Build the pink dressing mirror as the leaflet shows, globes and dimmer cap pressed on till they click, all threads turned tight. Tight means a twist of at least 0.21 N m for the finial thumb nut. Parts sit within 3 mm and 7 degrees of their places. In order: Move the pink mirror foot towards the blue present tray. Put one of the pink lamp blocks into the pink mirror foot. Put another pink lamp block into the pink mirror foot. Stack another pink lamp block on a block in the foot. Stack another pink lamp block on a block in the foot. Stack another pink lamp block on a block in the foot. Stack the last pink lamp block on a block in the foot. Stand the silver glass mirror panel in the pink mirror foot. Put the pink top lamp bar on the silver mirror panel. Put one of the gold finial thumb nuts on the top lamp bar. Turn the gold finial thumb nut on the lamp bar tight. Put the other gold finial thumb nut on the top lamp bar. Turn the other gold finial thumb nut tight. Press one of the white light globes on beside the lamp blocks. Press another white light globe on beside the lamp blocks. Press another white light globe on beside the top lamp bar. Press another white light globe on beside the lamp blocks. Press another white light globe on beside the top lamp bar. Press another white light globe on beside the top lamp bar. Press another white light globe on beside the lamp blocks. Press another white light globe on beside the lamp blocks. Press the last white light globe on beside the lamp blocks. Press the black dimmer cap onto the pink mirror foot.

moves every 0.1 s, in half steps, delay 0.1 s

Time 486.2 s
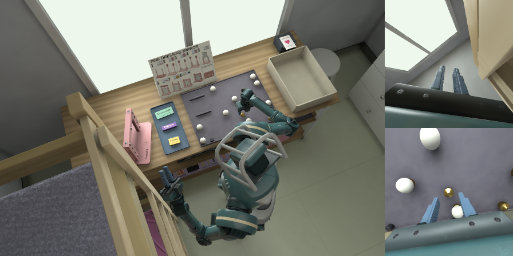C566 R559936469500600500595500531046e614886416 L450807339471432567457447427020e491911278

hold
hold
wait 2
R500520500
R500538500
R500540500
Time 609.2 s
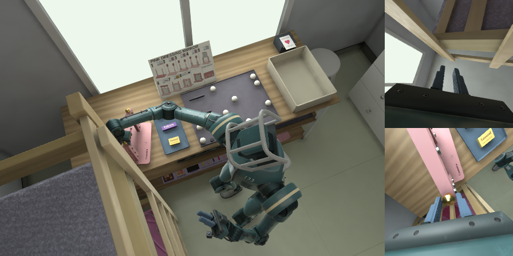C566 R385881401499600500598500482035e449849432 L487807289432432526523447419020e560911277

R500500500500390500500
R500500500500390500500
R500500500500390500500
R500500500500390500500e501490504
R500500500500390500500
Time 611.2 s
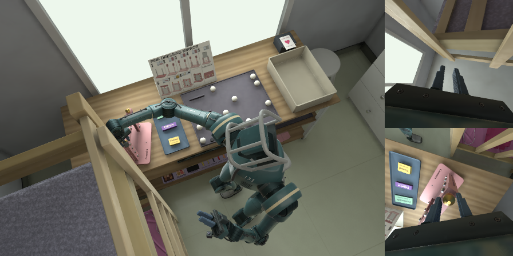C566 R385881401500600500441500420035e450845433 L487807289432432526523447419020e560911277

R500500500498390500500
R500500500500406500465
R500500500500482502500
R500500500500564500500
R500500500500604500500
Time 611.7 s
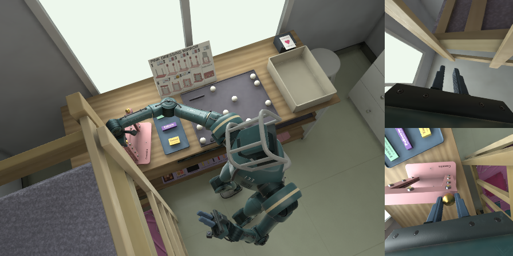C566 R385881401500600500512500401028e450844434 L487807289432432526523447419020e560911277

R500500500500610500500
R500500500500610500500e500496502
R500500500500610500500
R500500500500610500500
R500500500500612500500
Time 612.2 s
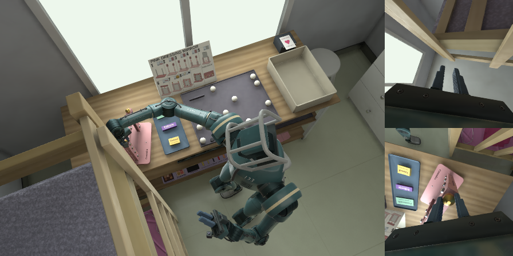C566 R385881401500600500423500437028e450845434 L487807289432432526523447419020e560911277

R500500500500612500500
R500498500500610500500
R500498500500610498500
R500498500500610498500
R500498500500610500500e502500502
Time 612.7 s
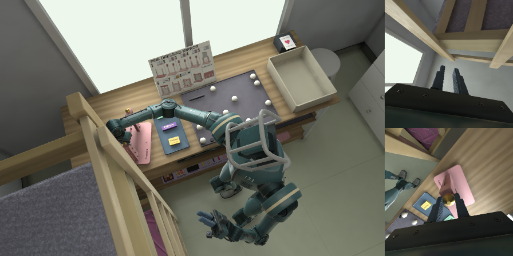C566 R385881401500600500406500535028e450847433 L487807289432432526523446419020e560911277

R500498500500610500500
R502498500500610500500
R502498500500612500500
R502498500500612500500
R502498500500610500500e500500500
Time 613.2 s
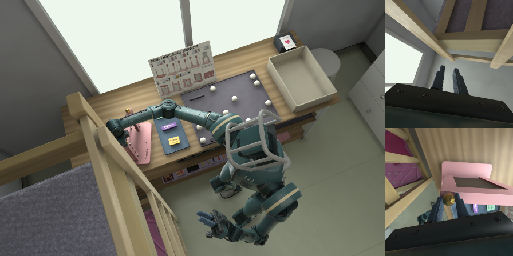C566 R385881401500600500483500598028e450848433 L487807289432432526523446419020e559911277

R502498500500610500500
R502498500500610500500
R502498500500610500500
R502498500500610500500
R500498500500610500500e500502498
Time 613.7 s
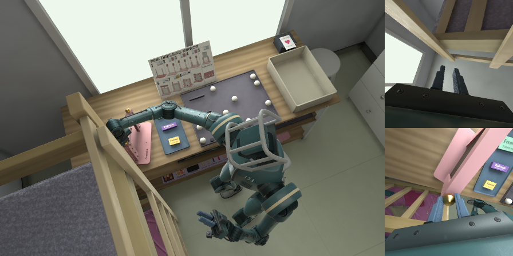C566 R385881401500600500576500565028e449849432 L487807289432432526523447419020e560911277

R500498500500610500500
R500498500500612500500
R500498500500612500500
R500498500500610500500e500498500
R500498500500602500500
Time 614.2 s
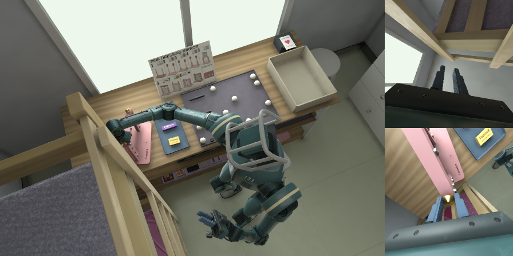C566 R385881401500600500597500477028e449850431 L487807289432432526523446419020e560911277

R500498500500564500500
R500498500500524500500
hold
hold
R500498500500454500510
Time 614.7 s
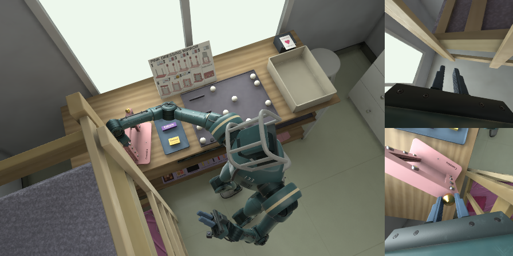C566 R385881401500600500567500426028e449850431 L487807289432432526523447419020e560911277

R500498500500406500507
R500498500500390500500
R500500500500390500500
R500500500500390500500
R500500500500390500500
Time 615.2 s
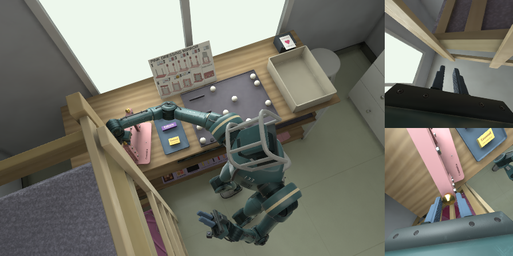C566 R385881401500600500600500492035e449850432 L487807289432432526523447419020e560911277

R500500500500390500500e503492506
R500500500500390500500
R500500500500388500500
R500500500500388500500
R500500500500390500500
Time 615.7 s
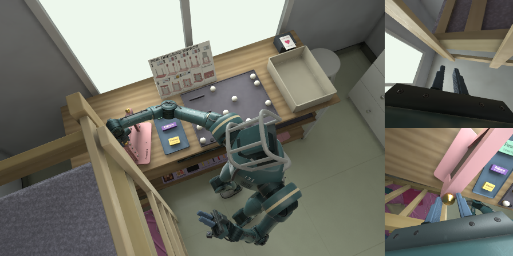C566 R385881401500600500565500576035e449848432 L487807289432432526523446419020e560911277

R500500500500390500500
R500500500500390500500e501490504
R500500500500390500500
R500500500500390500500
R500500500500404500465
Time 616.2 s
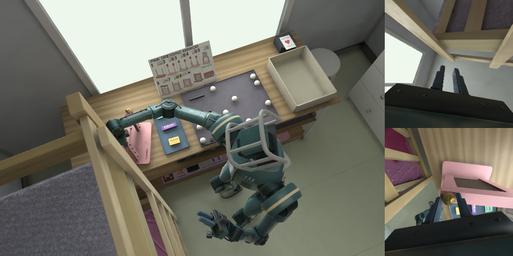C566 R385881401500600500458500591035e450847433 L487807289432432526523446419020e559911277

R500500500500482500500
R500500500500564500500
R500500500500602500500
R500500500500610500500e500502500
R500500500500612500500
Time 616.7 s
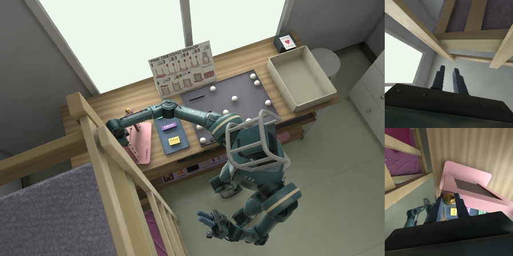C566 R385881401500600500453500588028e450847433 L487807289432432526523446419020e559911277

R500500500500612498500
R500500500500610498500
R500500500500610500500e500502500
R500500500500610500500
R500500500500610500500
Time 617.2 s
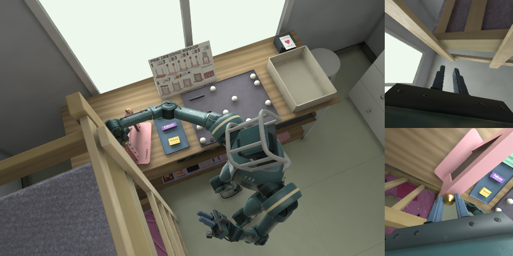C566 R385881401500600500561500580028e449848432 L487807289432432526523447419020e560911277

R500500500500612500500
R500500500500612500500e500502500
R500500500500610500500
R500500500500610498500
R500500500500610498500
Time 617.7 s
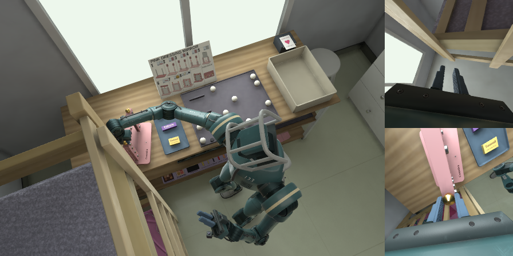C566 R385881401499600500599501488028e449849432 L487807289432432526523447419020e560911277

R500500500500604500500
R500500500500566500500
hold
hold
hold
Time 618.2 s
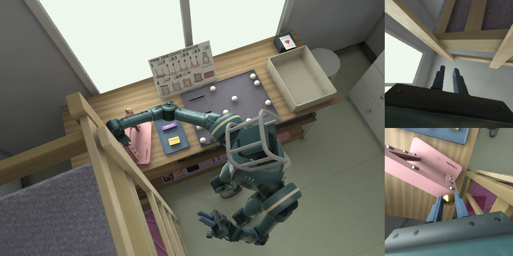C566 R385881401499600500568500427028e449851431 L487807289432432526523447419020e560911277

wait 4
R500500500500456500510e499488504
R500500500500410500507
R500500500500392500500
R500502500500390500500
R500500500500390500500
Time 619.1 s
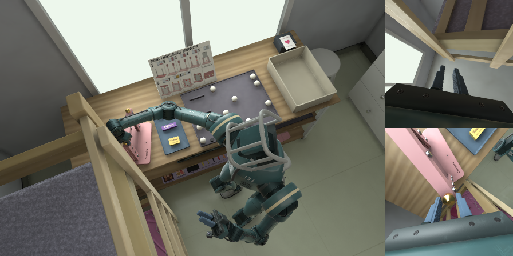C566 R385881401500600500596500472035e449850432 L487807289432432526523446419020e560911277

R500500500500390500500
R500500500500390500500
R500500500500390500500
R500500500500390500500e501490504
R500500500500390500500
